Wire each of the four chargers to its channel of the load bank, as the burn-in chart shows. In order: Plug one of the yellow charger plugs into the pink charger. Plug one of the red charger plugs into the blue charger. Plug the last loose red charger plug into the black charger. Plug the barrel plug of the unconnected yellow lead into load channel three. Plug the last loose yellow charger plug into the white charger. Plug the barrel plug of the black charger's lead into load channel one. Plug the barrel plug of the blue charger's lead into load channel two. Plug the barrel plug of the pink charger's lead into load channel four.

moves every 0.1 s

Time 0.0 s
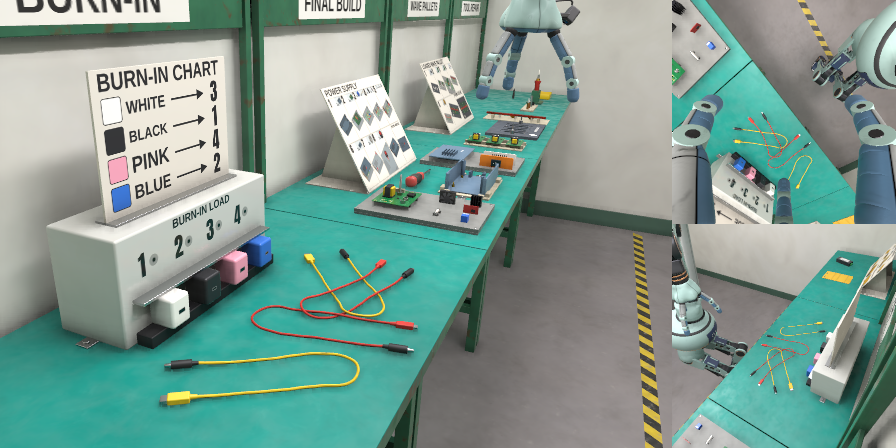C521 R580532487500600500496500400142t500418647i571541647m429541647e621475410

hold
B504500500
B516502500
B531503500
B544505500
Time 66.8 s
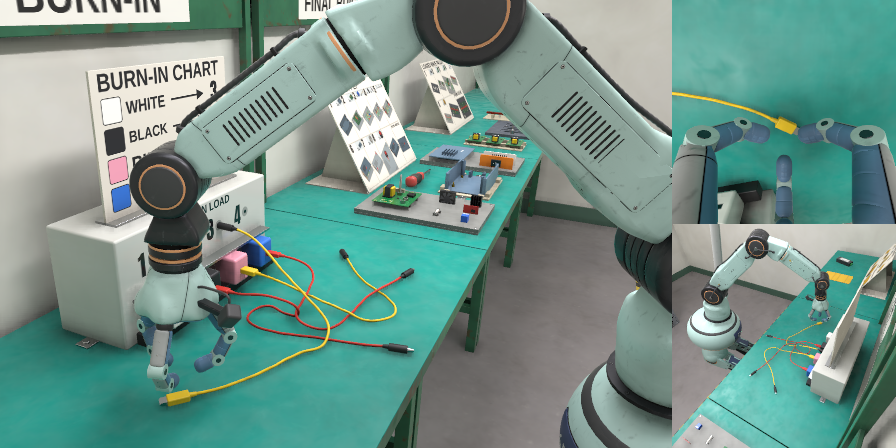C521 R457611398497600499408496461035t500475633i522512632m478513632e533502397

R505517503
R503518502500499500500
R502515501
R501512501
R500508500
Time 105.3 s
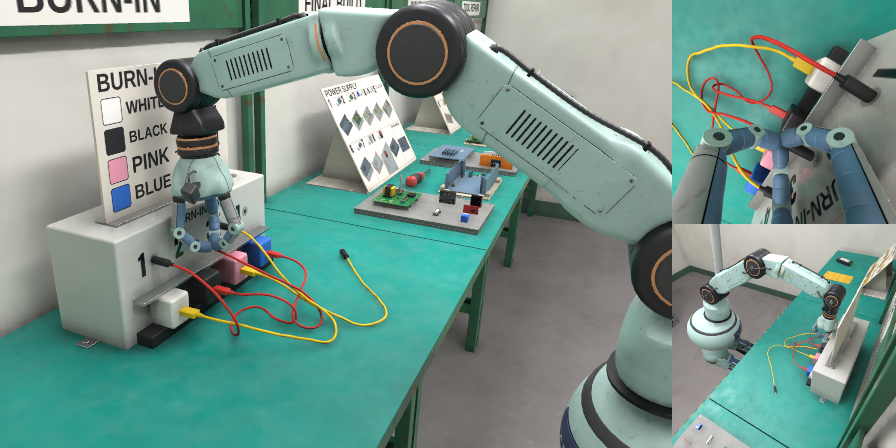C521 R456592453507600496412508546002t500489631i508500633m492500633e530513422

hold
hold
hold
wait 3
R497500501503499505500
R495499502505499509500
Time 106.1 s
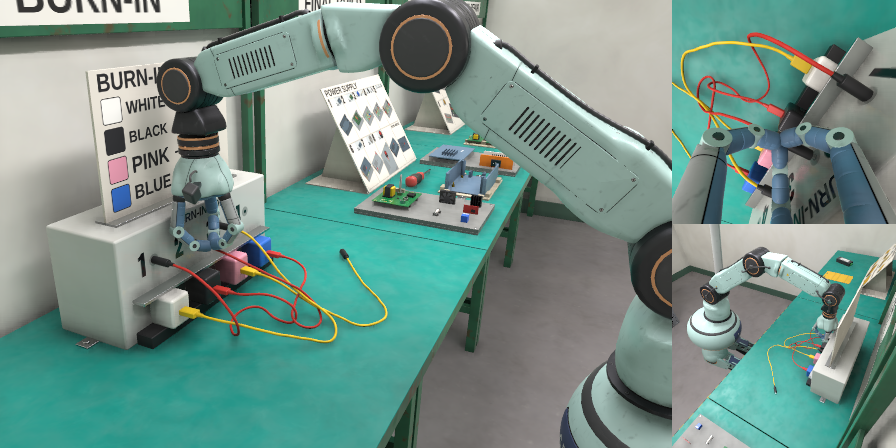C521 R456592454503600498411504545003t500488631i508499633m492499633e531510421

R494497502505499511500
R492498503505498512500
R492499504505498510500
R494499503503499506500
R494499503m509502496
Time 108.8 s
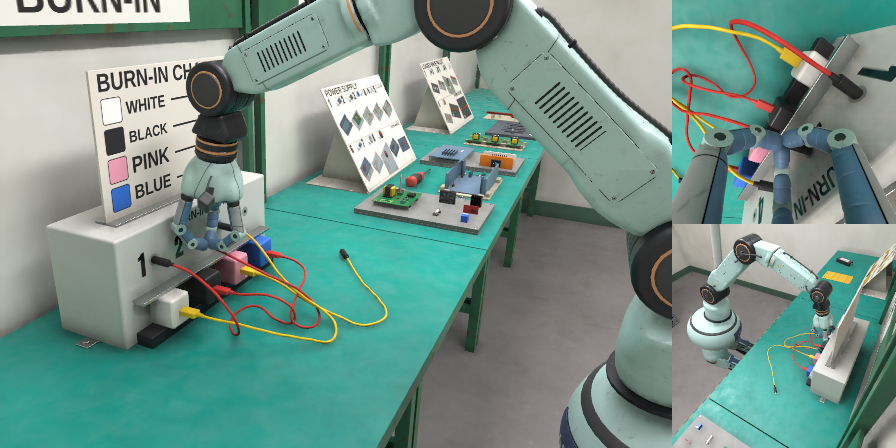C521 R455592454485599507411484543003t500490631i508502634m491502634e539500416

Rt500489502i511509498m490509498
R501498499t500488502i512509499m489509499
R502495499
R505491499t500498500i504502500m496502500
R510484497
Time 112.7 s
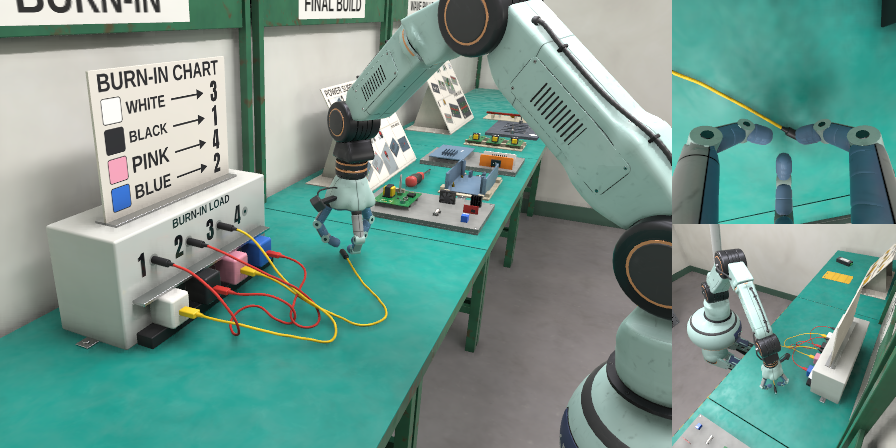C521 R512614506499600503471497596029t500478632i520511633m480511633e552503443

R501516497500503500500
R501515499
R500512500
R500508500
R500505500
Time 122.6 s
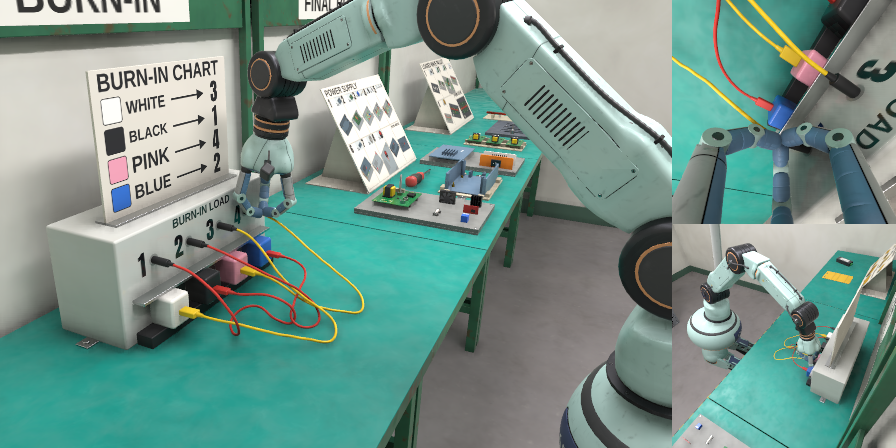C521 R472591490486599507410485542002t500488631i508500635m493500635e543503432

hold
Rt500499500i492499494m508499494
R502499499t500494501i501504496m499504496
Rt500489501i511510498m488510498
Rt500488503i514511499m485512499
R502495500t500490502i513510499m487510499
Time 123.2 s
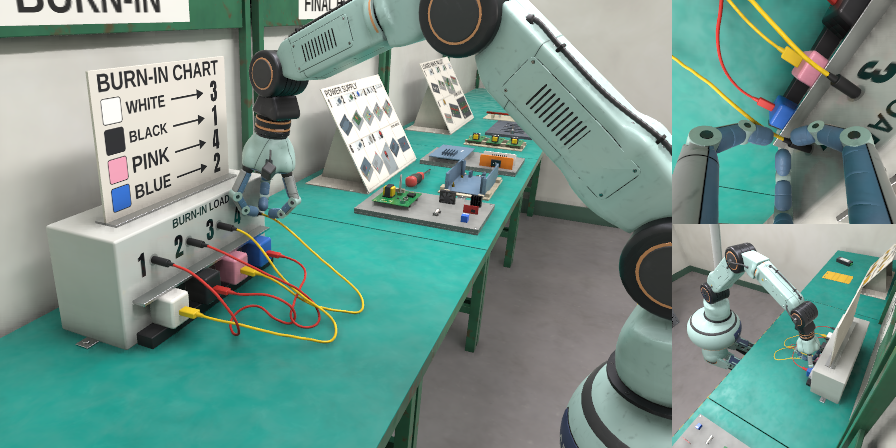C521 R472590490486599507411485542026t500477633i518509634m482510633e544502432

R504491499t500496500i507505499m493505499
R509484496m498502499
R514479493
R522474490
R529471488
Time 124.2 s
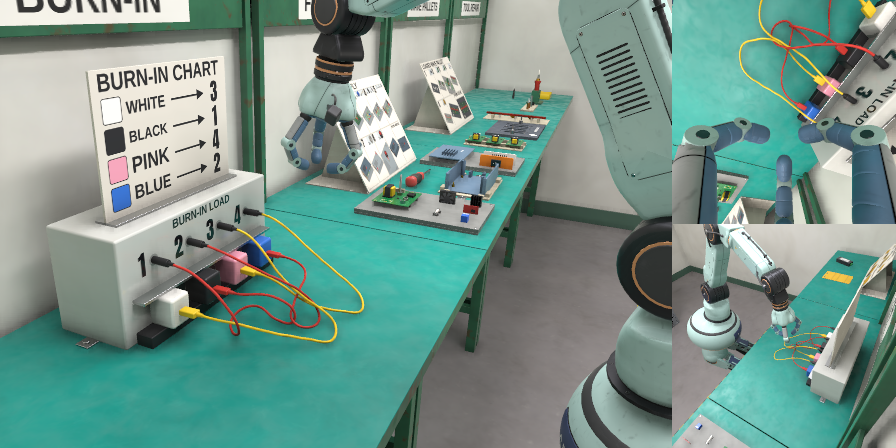C521 R498565478485599507411484542035t500475632i522513632m478513632e565481414

R519486491
R513490494
R509494496
hold
R501499500
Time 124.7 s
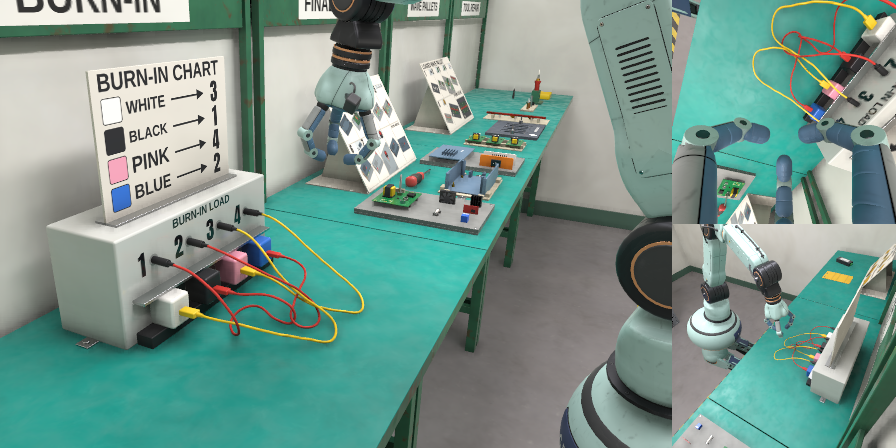C521 R503561475486599507411484542035t500475632i522513632m478513632e571478410

hold
hold
hold
hold
hold
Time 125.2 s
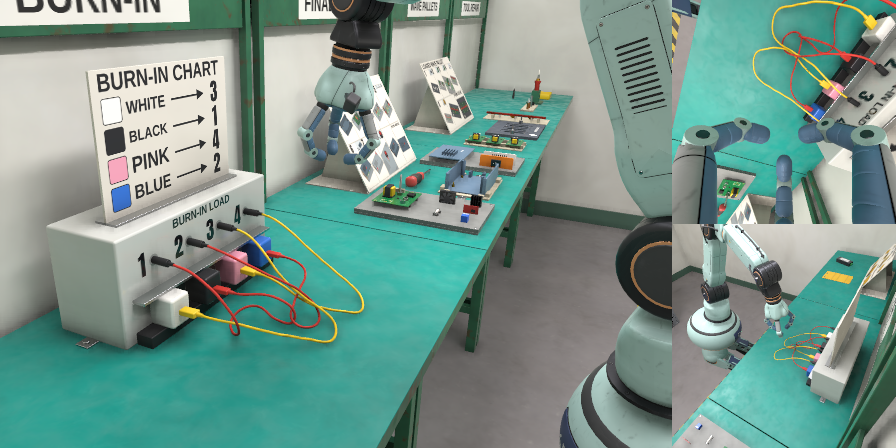C521 R503561475486599507411485542035t500475632i522513632m478513632e570478410

hold
hold
hold
hold
hold
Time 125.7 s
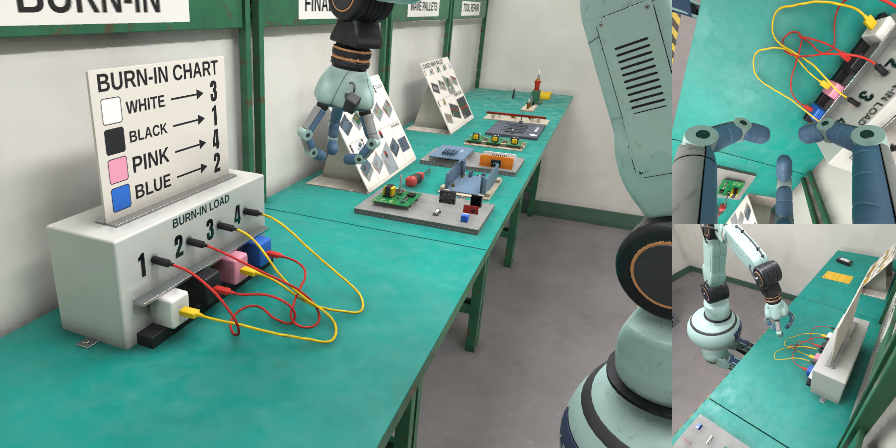C521 R503561475486599507411485542035t500475632i522513632m478513632e570478410

done
